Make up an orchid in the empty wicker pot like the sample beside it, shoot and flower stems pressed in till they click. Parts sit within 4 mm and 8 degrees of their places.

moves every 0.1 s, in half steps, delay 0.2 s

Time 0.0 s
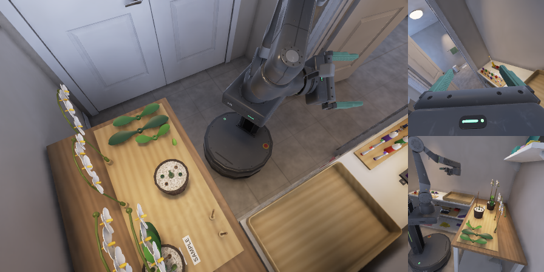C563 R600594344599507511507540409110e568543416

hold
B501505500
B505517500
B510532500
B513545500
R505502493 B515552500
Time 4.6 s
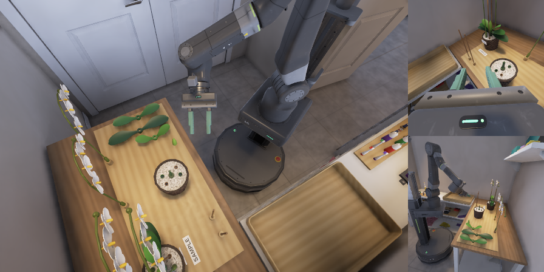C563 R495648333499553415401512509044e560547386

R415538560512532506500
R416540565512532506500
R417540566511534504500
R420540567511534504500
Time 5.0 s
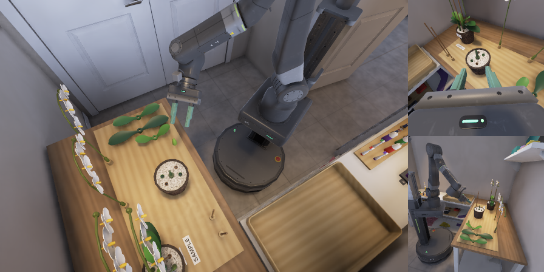C563 R479655345481558421405507529044e553549388

R426538564511532504500
R437532556508526504500
R453524543507520502500
R471514528504514502500
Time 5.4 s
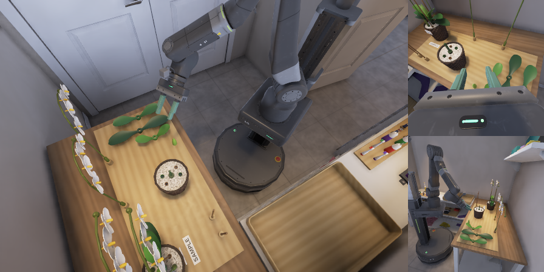C563 R462664359462563432414502551044e544553391

R487506513
R497502502501502502500
R500500500
hold
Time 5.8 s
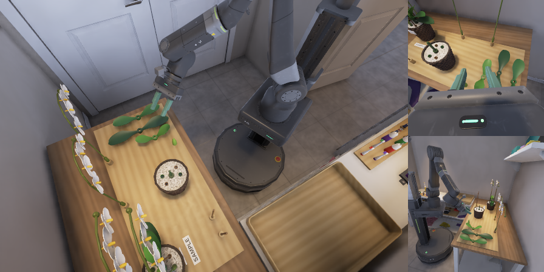C563 R457667364456564437418500557044e540555393

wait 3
R503498498
hold
R504498499
hold
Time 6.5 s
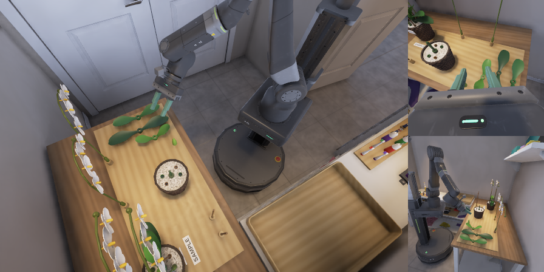C563 R457667364456564437418500557044e540555393

hold
R487508503502506499500
R471522508502510499500
R452540513503516498500
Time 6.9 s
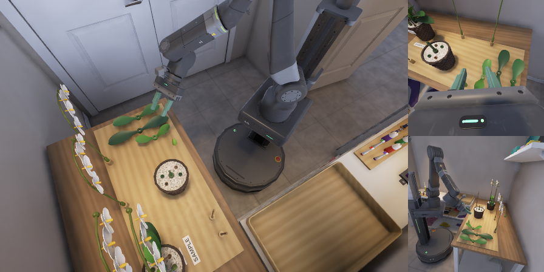C563 R457667364456564437418500558044e540555393

R439552520505522496500
R432562524505526496500
R430564525505528496500
R433566525505528496500
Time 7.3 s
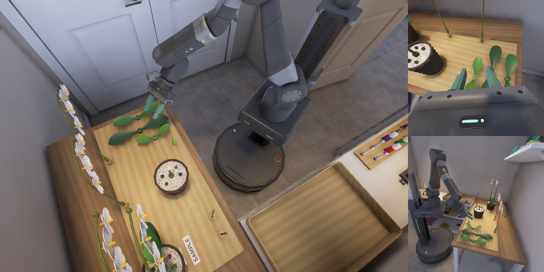C563 R443678368449567447428501570044e528562392

R436564526505528496500
R446556525503524498500
R459546520502520499500
R474530513502514499500
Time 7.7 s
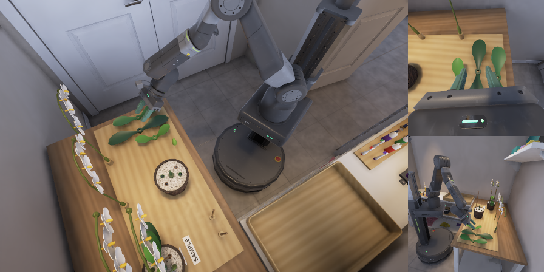C563 R431691373442570458442501581044e518569392

R485516507502510499500
R494506505
R497504502
hold
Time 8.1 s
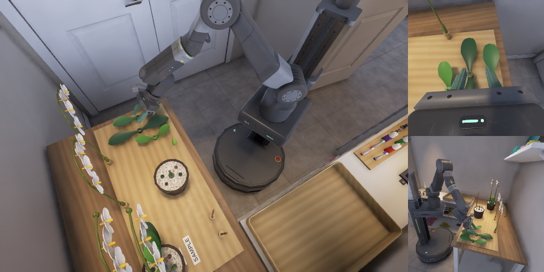C563 R425697376440571464449501586044e512575391

hold
hold
hold
R504484499
R507474497
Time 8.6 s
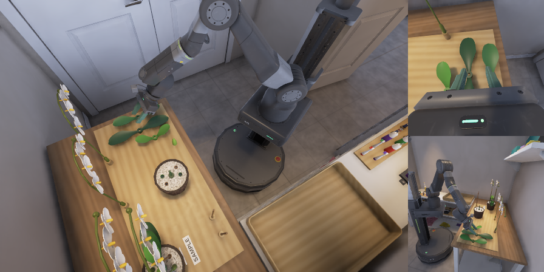C563 R425697376440571464450500586044e511576391

R518482488500494503500
R526504482500490503500
R518514488
R508514494
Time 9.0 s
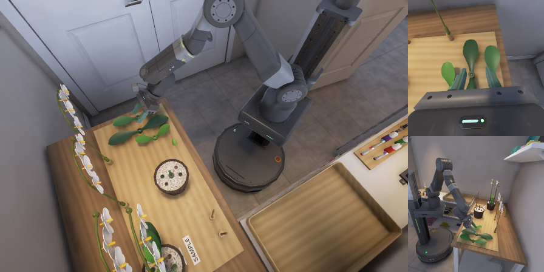C563 R427695374440571463447500585044e513573390

R503510500
R503504500
hold
hold
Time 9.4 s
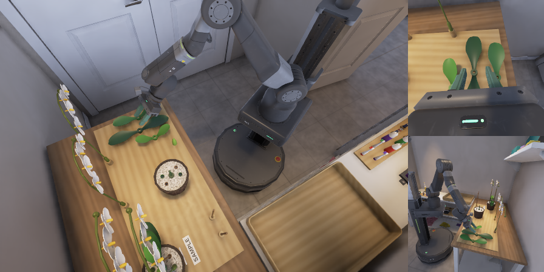C563 R428697373440570462446500584044e512575391

R503486500
R503476500
R503486498500498500500
R502502493
R501512494
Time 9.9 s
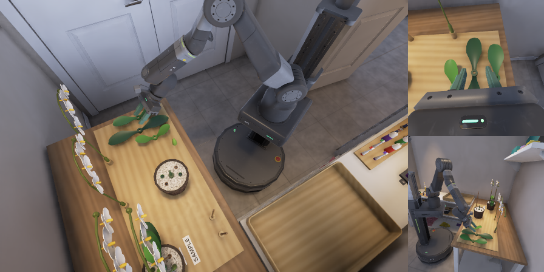C563 R429695373441570461445500584044e514573390

R502512499
hold
hold
hold
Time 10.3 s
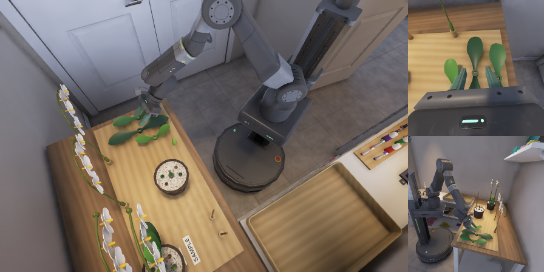C563 R428697372441571461445500583044e512574390

R503486500
R503478500
R507488502
R510504502
R507512502
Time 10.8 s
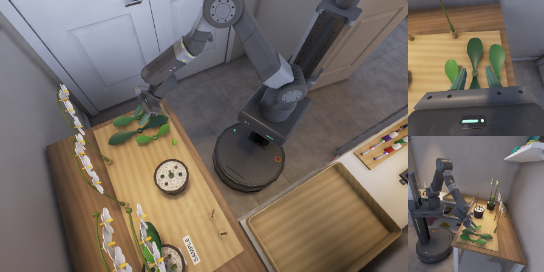C563 R428695372441571461445500584044e513573390

R504512502
R503508500
hold
hold
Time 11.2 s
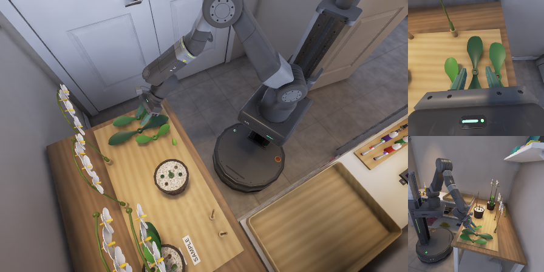C563 R429697373441571461445500584044e513574391

hold
R495512494500502500500
R488526484502506499500
R483540478502508499500
R483544478500508500500
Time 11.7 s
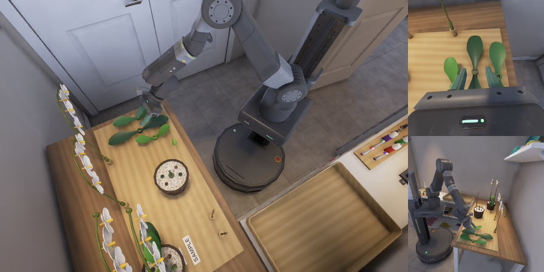C563 R429698372440571461445500584044e512575391

R489546486
R494540492500502500500
R499530498
R503522500500502500460
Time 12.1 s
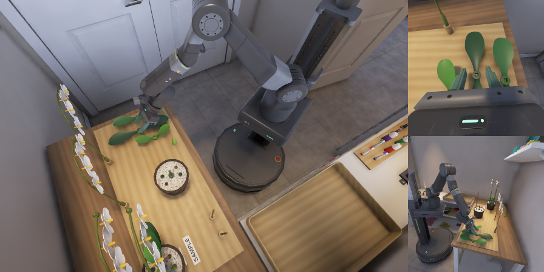C563 R425708368439571465450500586044e505582388

R503512500498500501460
R503504500498500501460
R503498500500500500464
hold
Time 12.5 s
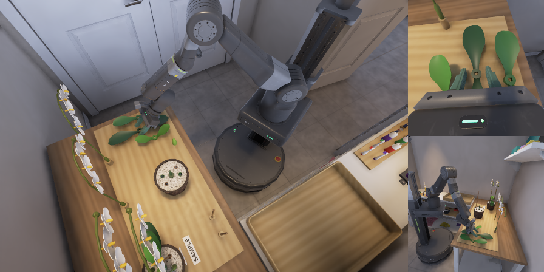C563 R425713368439571465450500587036e502586388

hold
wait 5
R501498502
hold
hold
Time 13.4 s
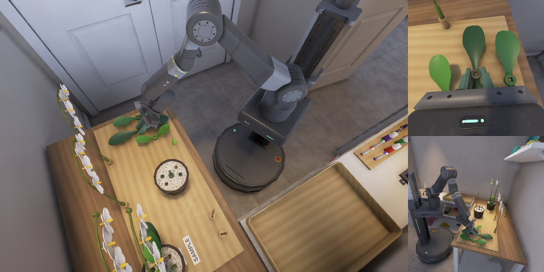C563 R425713368439571465450500587022e502586388

hold
R503478500
R504458499500498500500
R511440491500492500500
R516434482500484500500
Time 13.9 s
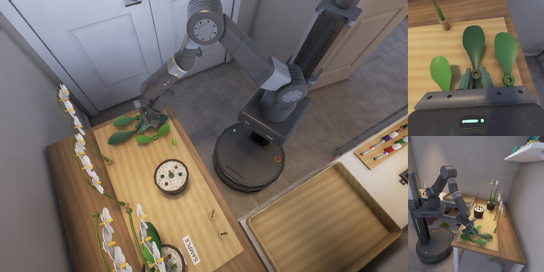C563 R425711368439571465450500587022e503585388

R523428471500476500500
R530428461500468500500
R535428457500464500500
R535428457500462500500
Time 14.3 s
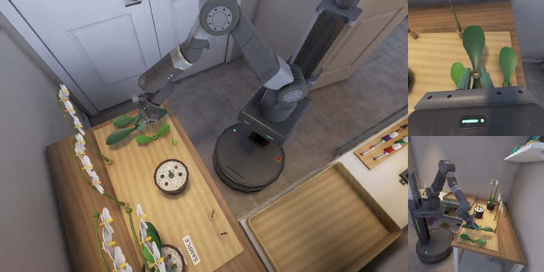C563 R428697363445571457439500579022e511576386

R535428457500462500500
R536430456500462500500
R538436454499462498500
R539444453499462498500
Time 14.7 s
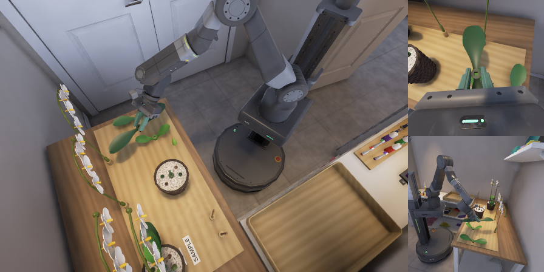C563 R435682354459572444419500559022e519568385

R541456452500462500500
R541466449498462501500
R544478447498464501500
R546488445500464500500
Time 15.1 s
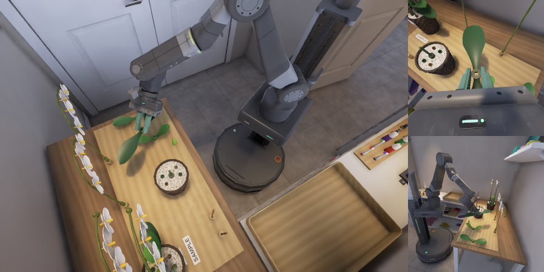C563 R443671344476572435406500535022e525564382

R548494441500462500500
R548498441499462498500
R549502443499464498500
R549502443500464500500
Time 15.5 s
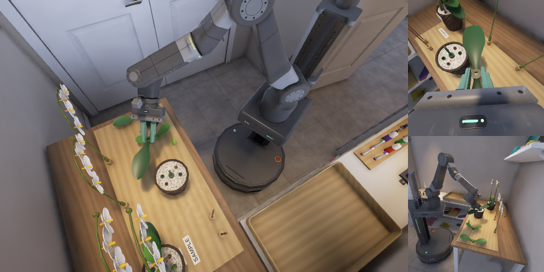C563 R453669332495572430400500508022e526564378

R549500443500462500500
R547500444500462500500
R549502446499462498500
R547500447497464500500
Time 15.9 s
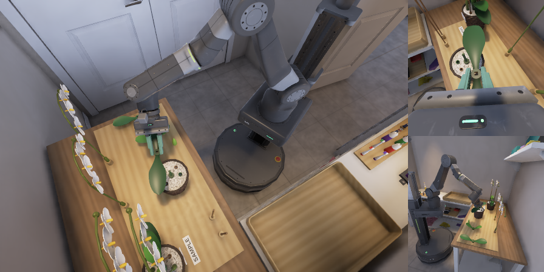C563 R463670320514572432402501480022e525566372

R542500453498468501500
R535500464500474500500
R526498474500484500500
R516498485500490500500
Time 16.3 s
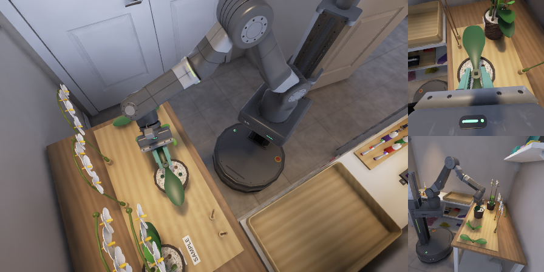C563 R471670309531571437410501457022e524568365

R509498493500494500500
hold
hold
R503498500
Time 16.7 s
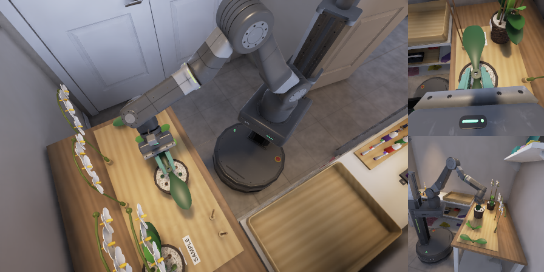C563 R474670306535571439413501450022e524570362

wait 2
R504508499
R504518499498498501500
R502526499
R500530500
R503540500
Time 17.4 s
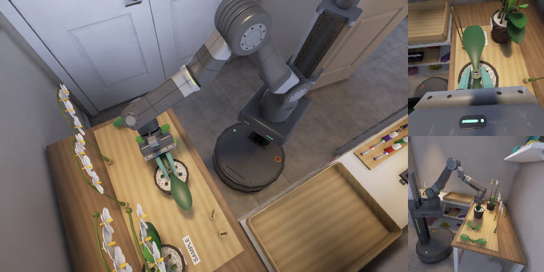C563 R474673305536571439414500450022e523570361

R504546502
R503542500
R503528500
R503514500
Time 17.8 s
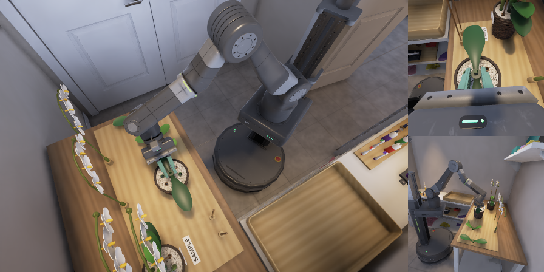C563 R474682306536571439414500450022e519574359

hold
hold
R503498500501500502521
hold
hold
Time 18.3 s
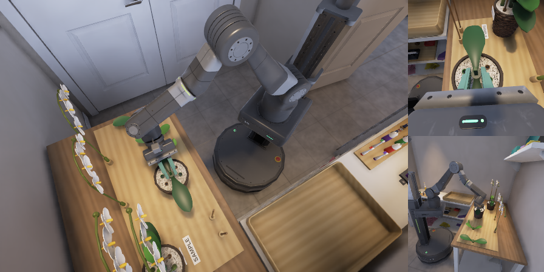C563 R474685305536571439414500450022e517576359

hold
hold
hold
R503478500
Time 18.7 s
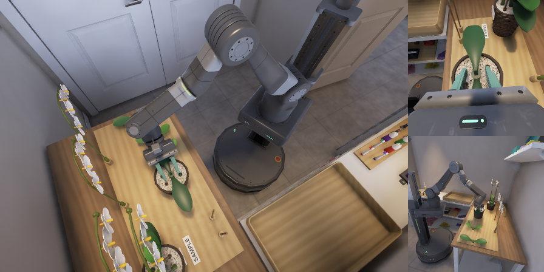C563 R474685305535571440414500450043e518576359

R500456503500502500500
R493442513500510500500
R483444527500520500500
R473464540500528500500
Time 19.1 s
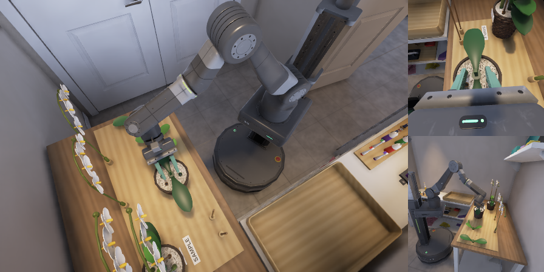C563 R474681306535571439413500450043e520574360

R468488549502534499500
R464502552503538500500
R464502552503538500500
R466502553503538500500
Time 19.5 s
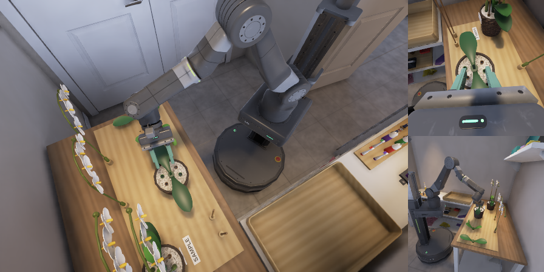C563 R468673313523572434405501468043e523568366

R464502554503538500500
R464502554501536502500
R464502554501536502500
R464502554503538500500
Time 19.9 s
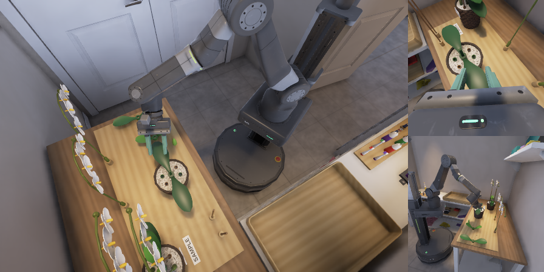C563 R460674325504573432400501495043e525566373

R466502553503538500500
R465504556503538500500
R463506560503538500500
R460512562503536500500
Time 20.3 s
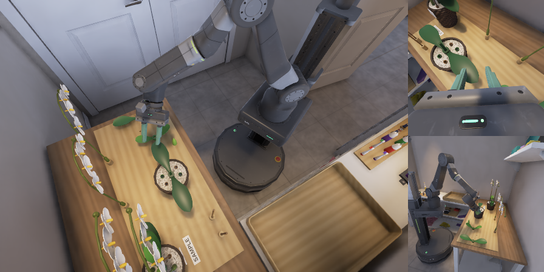C563 R451675337483574435403501526043e526564379

R460522565503536500500
R455534572502538499500
R453540579502538499500
R453548582502536499500
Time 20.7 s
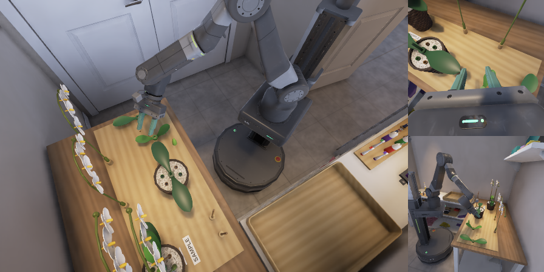C563 R443678349469575441412501548043e525564382

R453554582503534500500
R453556582503534500500
R454554580503534500500
R458552575502530499500
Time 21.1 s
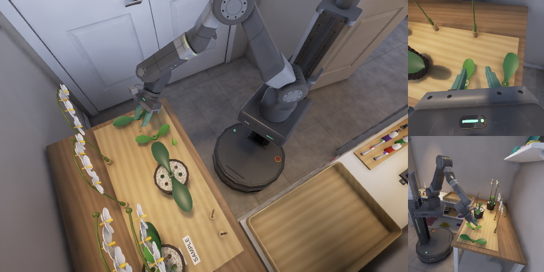C563 R433689366455576452428501569043e517570388

R463544566500526500500
R473530547500520500500
R485518530503514500500
R494508515
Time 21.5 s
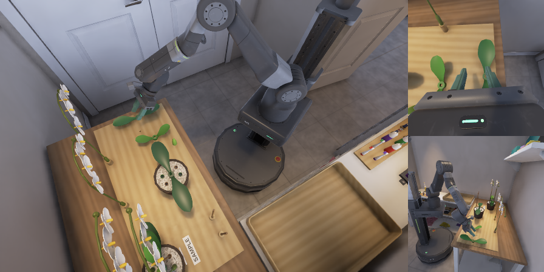C563 R423700382447576464445501583043e509578393

R498504507
R500500503500502500500
hold
hold
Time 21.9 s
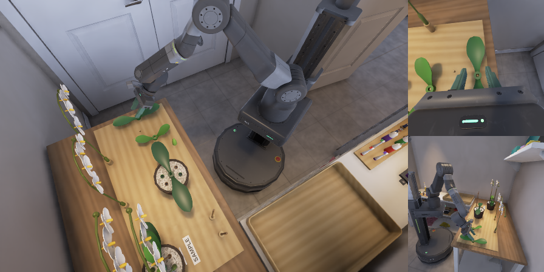C563 R420703387445577468450500587043e507581394

hold
R502512499
R500528500
R500540500500500503500
